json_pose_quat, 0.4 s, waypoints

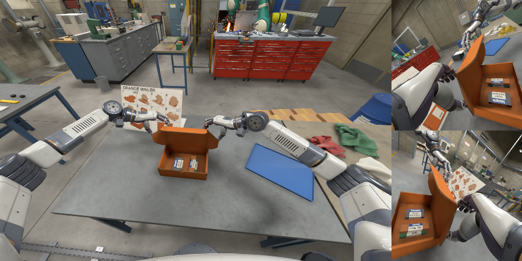R 570 -96 995, 7 41 -91, 64 68 36, 66, tips 14 6 124, 21 87 125, 4 87 125, -12 88 122, -27 88 110. L 608 152 996, -6 -42 -90, -41 84 -36, 67, tips 14 -6 124, 22 -87 125, 5 -88 125, -12 -88 122, -27 -86 110. Base. Head -2 45. Camera 131 -3 1459, 71 -3 -70, -4 -100 0
{"right": {"position": [0.570, -0.096, 0.995], "rotation": [0.042, -0.341, -0.915, -0.210], "gripper": 0.066, "thumb": [0.014, 0.006, 0.124], "index": [0.021, 0.087, 0.125], "middle": [0.004, 0.087, 0.125], "ring": [-0.012, 0.088, 0.122], "little": [-0.027, 0.088, 0.110]}, "left": {"position": [0.608, 0.152, 0.996], "rotation": [0.075, 0.198, -0.956, 0.205], "gripper": 0.067, "thumb": [0.014, -0.006, 0.124], "index": [0.022, -0.087, 0.125], "middle": [0.005, -0.088, 0.125], "ring": [-0.012, -0.088, 0.122], "little": [-0.027, -0.086, 0.110]}, "base": [0.000, 0.000, 0.000], "head": [-0.043, 0.782]}

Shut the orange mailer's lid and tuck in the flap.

{"right": {"position": [0.561, -0.073, 0.991], "rotation": [0.050, -0.427, -0.878, -0.212], "thumb": [0.015, 0.006, 0.124], "middle": [0.004, 0.088, 0.125], "little": [-0.027, 0.089, 0.109]}, "left": {"position": [0.593, 0.132, 0.993], "rotation": [0.082, 0.289, -0.931, 0.206], "gripper": 0.066, "thumb": [0.016, -0.006, 0.124], "index": [0.022, -0.088, 0.125], "ring": [-0.013, -0.088, 0.122], "little": [-0.028, -0.090, 0.109]}}
